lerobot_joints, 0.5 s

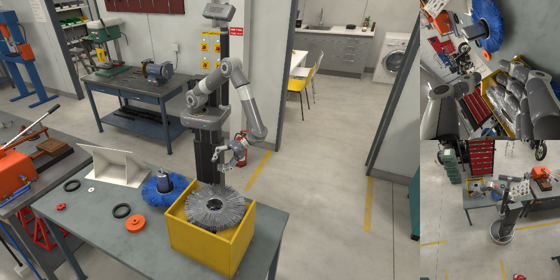R joints -72 43 -13 103 -68 85 -39, 452 294 279, 48 -68 -55, 2 64 -77, 30, tips 0 -30 175, 30 24 178, 0 23 178, -30 23 178. Torso joints 964. Base. Camera 1520 724 1192, -76 -34 -55, -38 93 -4
{"j1.pos": -71.7, "j2.pos": 42.7, "j3.pos": -12.7, "j4.pos": 102.9, "j5.pos": -67.8, "j6.pos": 84.5, "j7.pos": -38.6, "grip.pos": 20, "thumb_x.pos": 0.0, "thumb_y.pos": -29.8, "thumb_z.pos": 175.1, "index_x.pos": 30.3, "index_y.pos": 23.7, "index_z.pos": 177.6, "middle_x.pos": 0.0, "middle_y.pos": 23.3, "middle_z.pos": 177.5, "ring_x.pos": -30.3, "ring_y.pos": 23.1, "ring_z.pos": 177.6, "t1.pos": 963.9, "forward.pos": 0.0, "left.pos": 0.0, "turn_left.pos": 0.0}

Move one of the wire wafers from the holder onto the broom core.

{"j1.pos": -76.7, "j2.pos": 47.5, "j3.pos": -14.3, "j4.pos": 90.2, "j5.pos": -77.1, "j6.pos": 91.3, "j7.pos": -61.9, "grip.pos": 21, "thumb_x.pos": 0.0, "thumb_y.pos": -28.8, "thumb_z.pos": 176.1, "index_x.pos": 30.3, "index_y.pos": 25.7, "index_z.pos": 178.6, "middle_x.pos": 0.0, "middle_y.pos": 26.3, "middle_z.pos": 178.5, "ring_x.pos": -30.3, "ring_y.pos": 26.1, "ring_z.pos": 178.6, "t1.pos": 963.9, "forward.pos": 0.0, "left.pos": 0.0, "turn_left.pos": 0.0}
